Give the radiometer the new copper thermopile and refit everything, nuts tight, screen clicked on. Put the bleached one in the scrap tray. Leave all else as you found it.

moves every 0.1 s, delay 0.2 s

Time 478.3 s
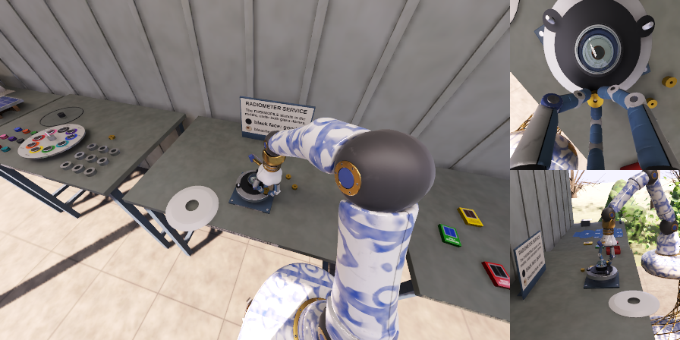C548 R511645357492599508596505528017t500485646i515505646m486511646e537539286 E517548

Rt500499500i501501500m499500500
Rt500499500i501502500m499501500
Rt500499499i501502499m498501499
Rt500495499i504504499m496502499
Rt500488500i509509500m489504500
Rt500487500i510509500m489504500
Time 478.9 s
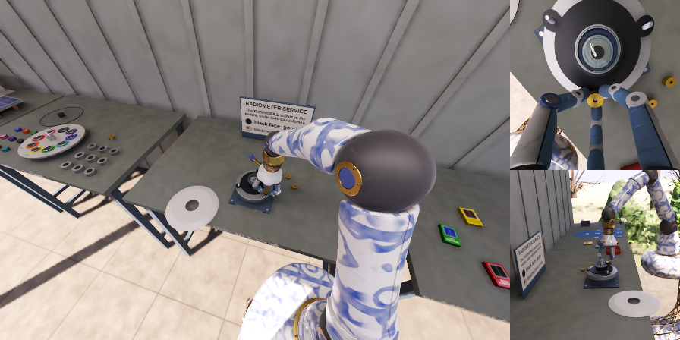C548 R511644357492599508596505527022t500482646i518505647m484513647e537539286 E517548

Rt500491501i507507501m492502501
hold
hold
Ri500501500
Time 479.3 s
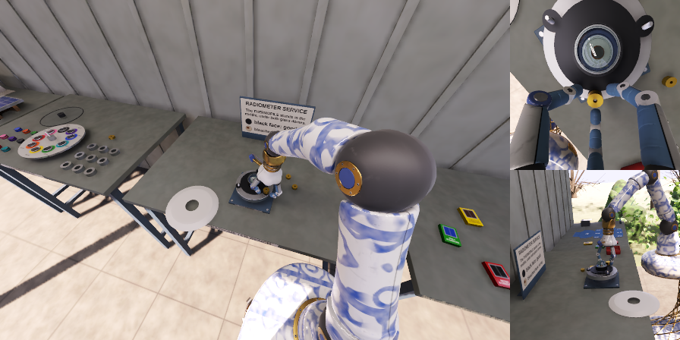C548 R511645357492599508596506527043t500471646i526513646m475516646e537539286 E517548

hold
R501499500
R501497500
R500495500
R500491499
R501488499500499500500
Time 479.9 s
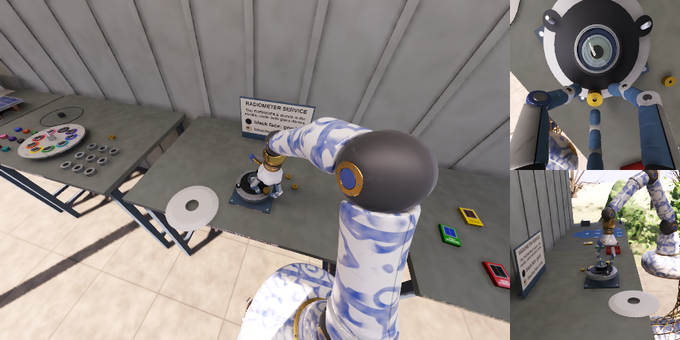C548 R511644357492599508596506527047t500469647i527515647m472516647e537538286 E517548

R508487503501487499500
R517489508501473497500
R526494513501462496500
R531499516501456495500
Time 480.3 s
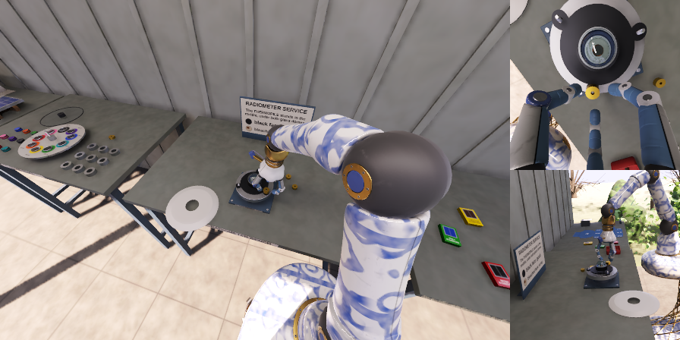C548 R513639358492599508592504540047t500469647i527515647m472516647e538537284 E517548

R533502517501453495500
R533506516500451496500
R532509516500451496500
R532512516500452496500
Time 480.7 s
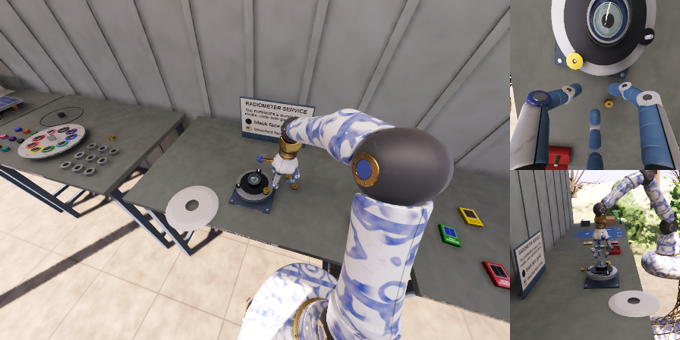C548 R527639364495600505547498588047t500469647i527516647m472516647e543539289 E517548

R530517515500452497500
R527521514500452497500
R520522510500458498500
R512521506499465498500
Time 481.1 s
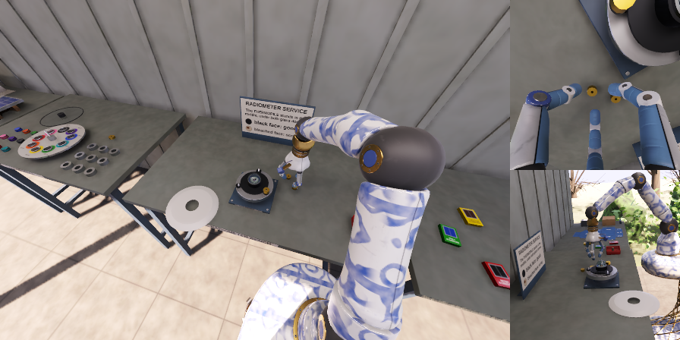C548 R539644370497600503485497599047t500469647i527516647m472516647e552545297 E517548

R507517503499475498500
R503512501500484499500
R500506500500492500500
hold
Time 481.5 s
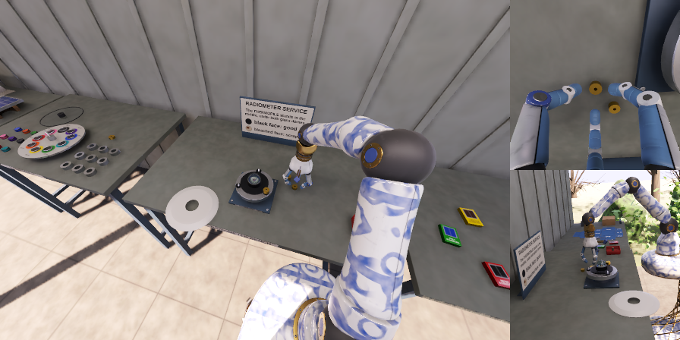C548 R545653373500600500435500576047t500469647i527516647m472516647e557550303 E517548

hold
hold
R500507500t500502500i498499500m503498500
R499514501t500505500i496498500m505497500
R499515501t500505500
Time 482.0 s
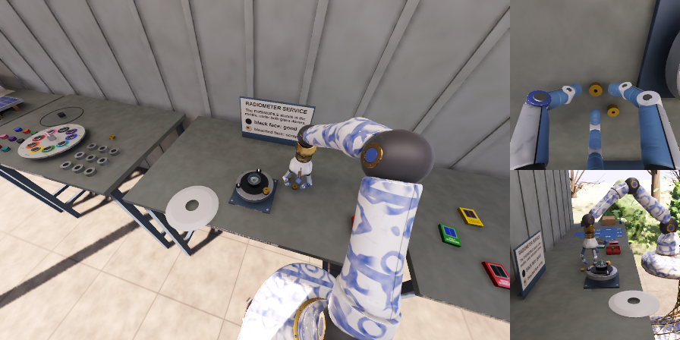C548 R545654373499600500432499573047t500469647i527516647m472516647e558551304 E517548

R500512500t500505500i496498500m505497500
R500507500t500505500i496497500m505497500
R500504500t500505500i496497500m505497500
R500502500t500505500i496497500m505497500
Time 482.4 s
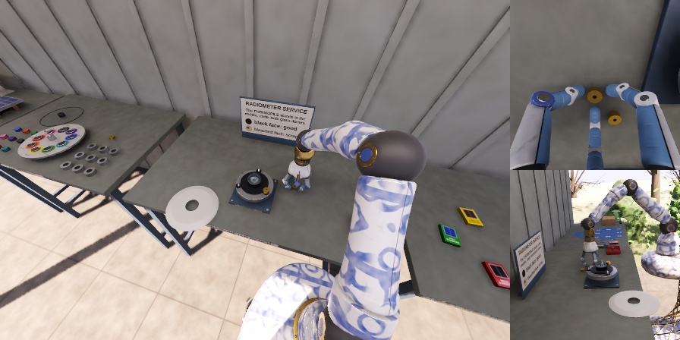C548 R545660373499600500432500574037t500474647i523514647m477513647e558553306 E517548

Rt500505500i495498500m505497500
Rt500505500i495498500m505497500
Rt500505500i495498500m505497500
R500498500t500500499i495497500m501499499
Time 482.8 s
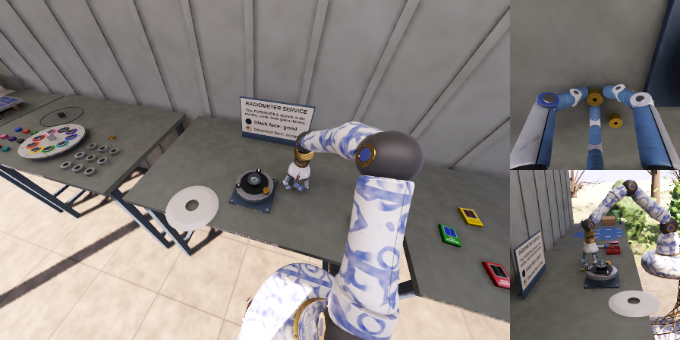C548 R545661374499600500432499574025t500480647i519511647m483510647e558554307 E517548

R500496500t500503498i496498498m505497497
R500492500t500507496i491495495m510494494
R500488500500497500500t500512495i487493492m515491492
R498481501500484500500t500512495m515491492
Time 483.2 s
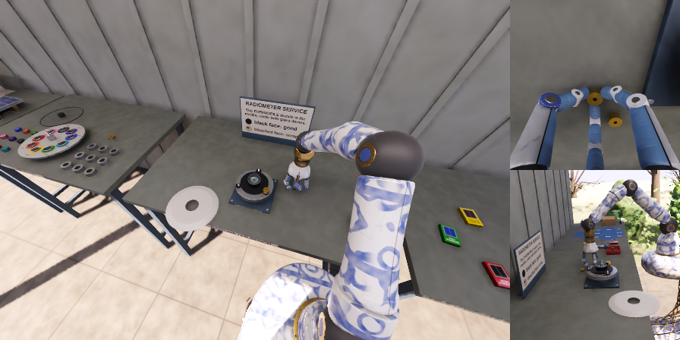C548 R545661374499600500432499574021t500481647i516509648m484509647e558554306 E517548

R494475502500470500500i488493493
R487473503500459500500
R480472506500453500500m515491492
R474475508500451500500
